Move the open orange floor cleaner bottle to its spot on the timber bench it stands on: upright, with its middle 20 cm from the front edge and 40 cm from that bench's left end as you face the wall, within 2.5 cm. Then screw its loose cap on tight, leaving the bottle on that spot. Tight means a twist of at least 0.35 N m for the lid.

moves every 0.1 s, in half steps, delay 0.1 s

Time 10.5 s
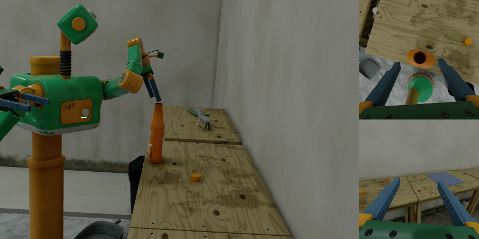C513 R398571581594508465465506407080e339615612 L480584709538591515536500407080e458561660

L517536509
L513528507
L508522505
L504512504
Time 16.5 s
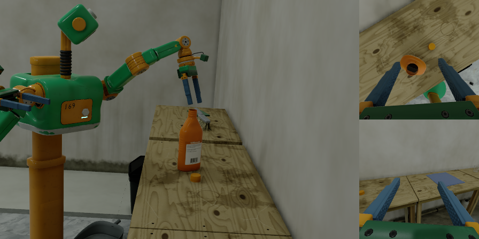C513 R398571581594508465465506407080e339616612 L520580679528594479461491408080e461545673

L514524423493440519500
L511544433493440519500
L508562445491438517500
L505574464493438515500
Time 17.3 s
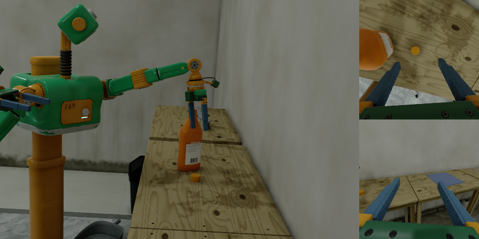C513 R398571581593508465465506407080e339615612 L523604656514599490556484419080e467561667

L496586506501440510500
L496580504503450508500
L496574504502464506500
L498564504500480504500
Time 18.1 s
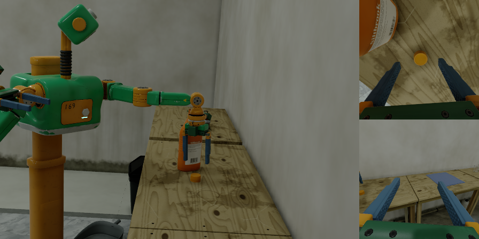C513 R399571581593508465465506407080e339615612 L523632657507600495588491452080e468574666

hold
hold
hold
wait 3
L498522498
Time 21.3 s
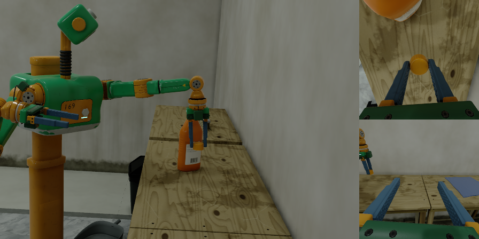C513 R429582580599509493493505400080e349617607 L523613653511599496599490511039e469565668

R664534632498476500500e611522514 L470392532494434502500
R636534656498476500500e605526538 L469396546494434502500
R607536672498474500500e589526558 L472406558494434500500
R571534671498472500500 L487434573494434500500
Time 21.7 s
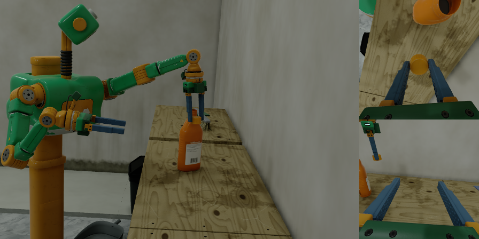C513 R466590611599509512512503401080e375624614 L518587661512599496579493561039e466550674

R542534661498472500500 L506464582494436502500
R517536647498472500500 L518488579496442502500
R506536632498472500500 L521502569496452500500
R518536611498472500500 L520508555498468498500
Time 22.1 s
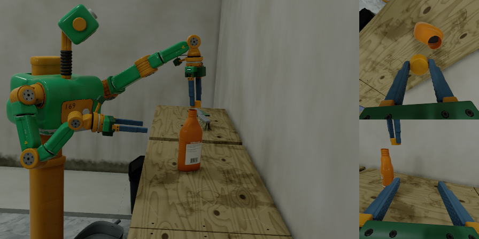C513 R474597641596509528528501404080e380627624 L520580675512599496549497587039e469547681

R539534595500472500500 L515512539500482498500
R560534584500472500500 L508508521502492500500
R574534579500474500500
R573530569500480500500 L498500500
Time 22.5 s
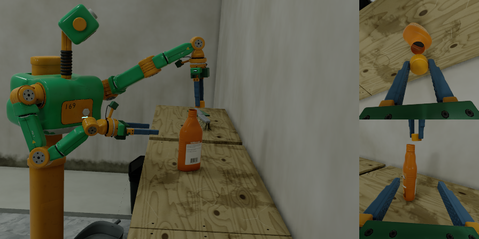C513 R482604662589509546546500411080e386626629 L524582684512599497534499594039e472548685

R567526561500488500500e564460499
R554520546498494500500e556458492
R542516531e546460493
R523508514e528476498
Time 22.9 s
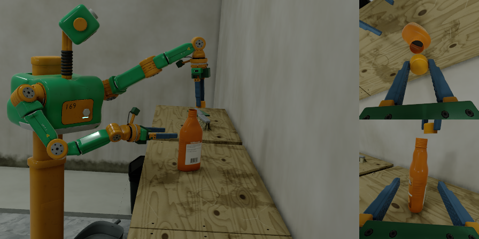C513 R497610676583509555555500417080e400618629 L525582684513599497534498594039e472548686

R506502504500502500500e512490499
R498500500
hold
hold
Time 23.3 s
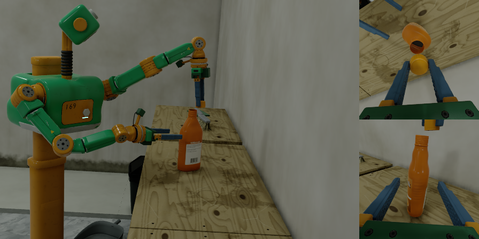C513 R500611678583509555555500416080e403615629 L524582684512599497534498594039e472548686

hold
R496498500 L492502501
R494496500
hold
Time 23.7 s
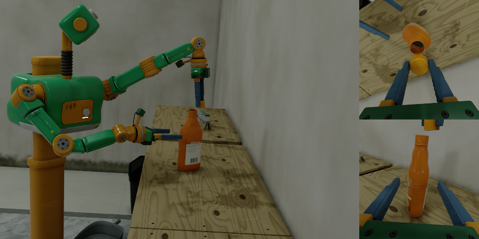C513 R500611678583509555555500416080e403615629 L524582684512599497534499594039e472548685

hold
L494500500
hold
Re503492490
Re508482473
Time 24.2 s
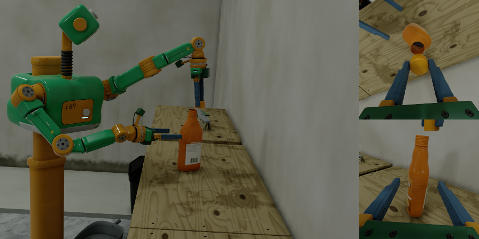C513 R500611678583509555555500416080e403615629 L524582684512599497534498594039e472548684

R496498498e511474465
R498498498e512472467
Re512472473
R500498502e515472481 L492500503
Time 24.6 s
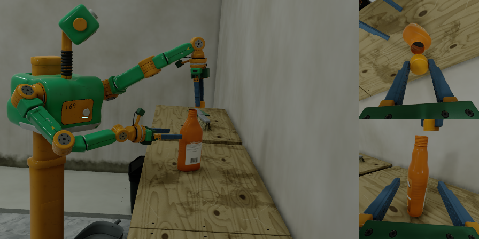C513 R500611678583509555555500417080e405610622 L524582684512599497534498594039e472548684

R507498510e520474497 L482500505500500506500
R515500515 L473502508501500512500
R519500517 L469504510501500514500
R519498515500498500500 L471506508501500514500
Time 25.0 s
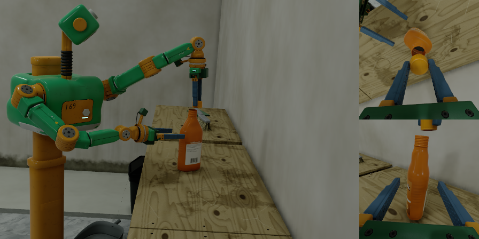C513 R503611681583509555555500417080e408606622 L521582685507600498534500594039e472548685

R515496513 L474506506503500510500
R513496509498500500500 L482508503
R509496509 L488512501500500502500
R507498508 L494512500
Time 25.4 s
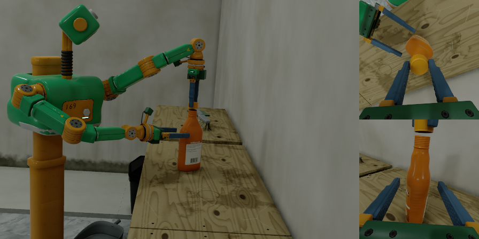C513 R508611684582510556556500417080e413599625 L517584686501600498534501594039e471548683

R504498506 L496512502e500500498
R502498504 L494510502e496498496
R502498504 L496514500e498502494
L498516500
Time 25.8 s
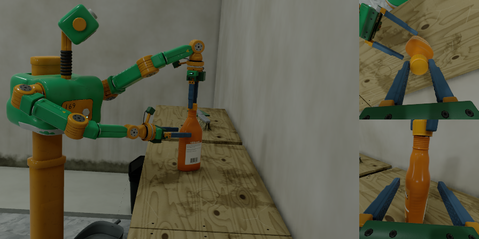C513 R509611684582510556556500417080e415596627 L517585687502600499534500594039e470547682

R502502502
hold
hold
hold
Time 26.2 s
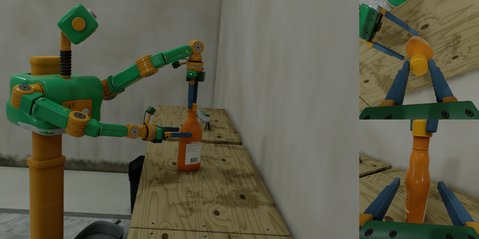C513 R509611685582510556556500417080e416595628 L517586687502600499534500594038e470548682

hold
R498500502 L500506500
L500500500
R498500502 L500498500
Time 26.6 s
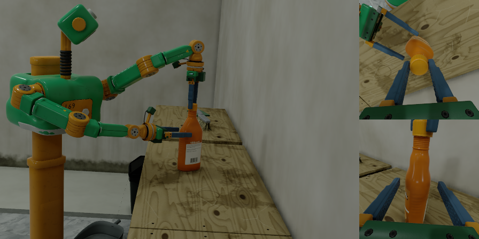C513 R510611685582510556556500417080e416595628 L517586687501600499534501594038e470548683

R494498504 L500496502
hold
hold
hold
